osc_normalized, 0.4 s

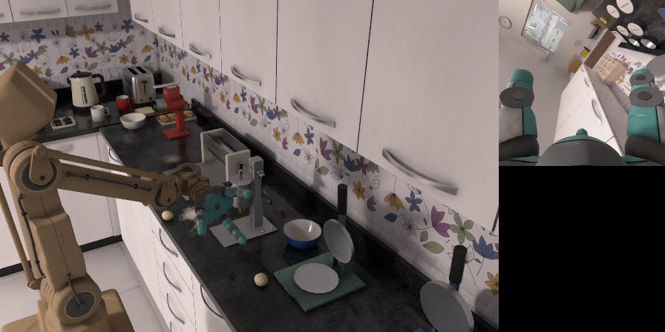R 414 -142 424, 9 -99 -7, 99 9 -8, 133, tips 0 -80 120, 70 40 120, -70 40 120. Camera -10 -1034 1098, 42 78 -47, 88 -48 -1

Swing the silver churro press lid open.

[-0.002, -0.005, -0.222, 0.000, 0.000, 0.000, -1.00, 0.000, 0.000, 0.000, 0.000, 0.000, 0.000, 0.000, 0.000, 0.000]
